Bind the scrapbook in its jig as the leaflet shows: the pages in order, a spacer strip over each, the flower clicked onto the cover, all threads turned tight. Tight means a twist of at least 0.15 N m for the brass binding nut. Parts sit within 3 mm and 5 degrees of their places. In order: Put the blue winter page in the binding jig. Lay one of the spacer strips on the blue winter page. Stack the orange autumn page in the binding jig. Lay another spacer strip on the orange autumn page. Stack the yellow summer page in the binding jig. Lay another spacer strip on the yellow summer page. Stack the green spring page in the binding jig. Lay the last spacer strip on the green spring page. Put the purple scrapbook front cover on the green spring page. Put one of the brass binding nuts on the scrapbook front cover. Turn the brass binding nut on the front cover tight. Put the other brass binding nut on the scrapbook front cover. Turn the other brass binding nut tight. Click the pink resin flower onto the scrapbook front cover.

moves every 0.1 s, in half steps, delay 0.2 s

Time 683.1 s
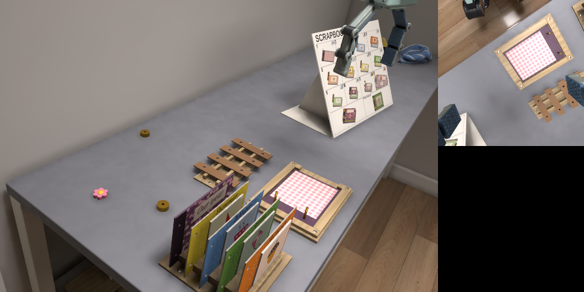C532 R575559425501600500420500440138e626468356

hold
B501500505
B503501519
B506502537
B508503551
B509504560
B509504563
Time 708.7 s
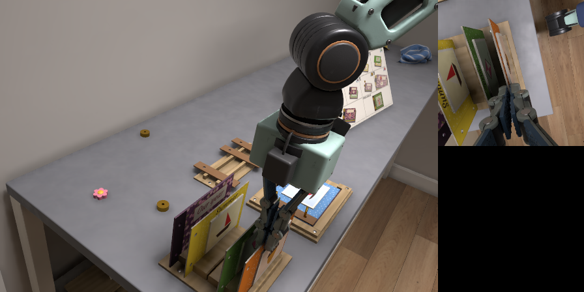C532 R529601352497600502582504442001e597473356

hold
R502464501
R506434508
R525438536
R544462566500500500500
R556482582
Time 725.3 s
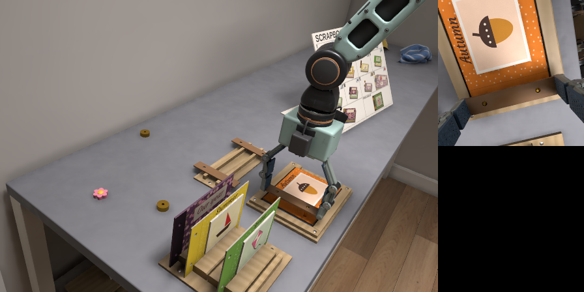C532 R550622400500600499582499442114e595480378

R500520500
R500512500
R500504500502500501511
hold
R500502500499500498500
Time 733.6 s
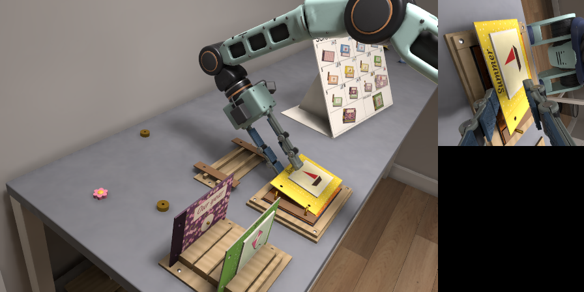C532 R549619424562565456553424462041e568529407

R505498497519500528509
R505496497519500528500
R505494495519500528510
R508494494520500526500
R513494491518500526510
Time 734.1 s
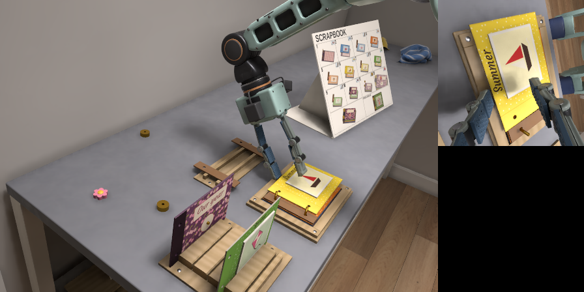C532 R550619423545584468568445452055e577510403

R518492488518500526500
R521492485518500526509
R521492485519500528500
R523492486517500528509
R523492486518500526500
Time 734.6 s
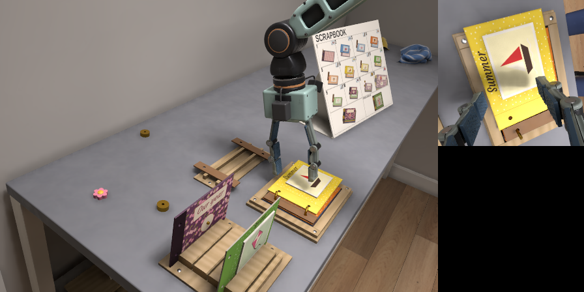C532 R554618420522596485579473444077e591490393

R520494487516500523500
R513496491510500515500
hold
hold
hold
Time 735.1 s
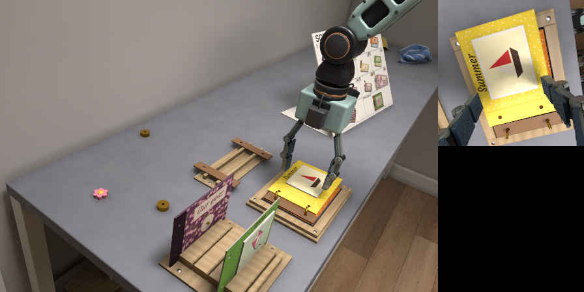C532 R560616417500600500582500443086e603478381

hold
R500518500
R502534499498498499500
R502534499
R502526499
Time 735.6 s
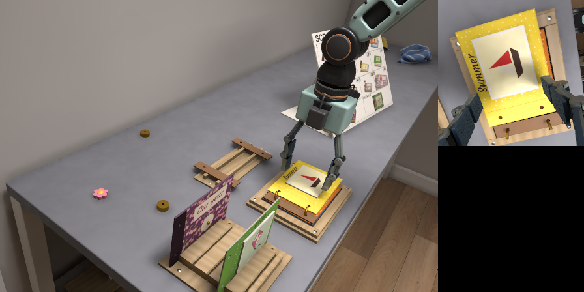C532 R560619417500600500582500443086e602480384

R501514498
R500504500
hold
R500502500501500498490
R500502500500500500490
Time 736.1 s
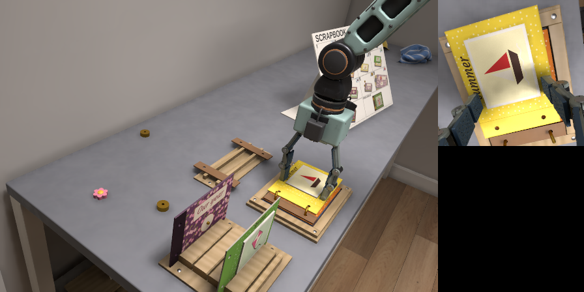C532 R560623416500600499582500443086e600481386

R500504500500500500490
R502506499500500500490
R500506500500500500490
hold
hold
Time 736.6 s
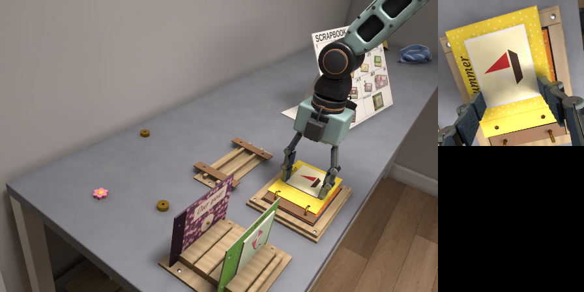C532 R560623416500600500582500443076e600481385

hold
R500494500
R502480499
R505470495500502500500
R506470493500504500500
R504480495
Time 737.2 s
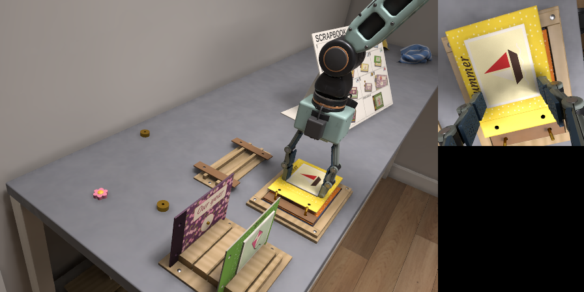C532 R560620416500600500582500443075e602479383

hold
hold
hold
R488498484
R477498471
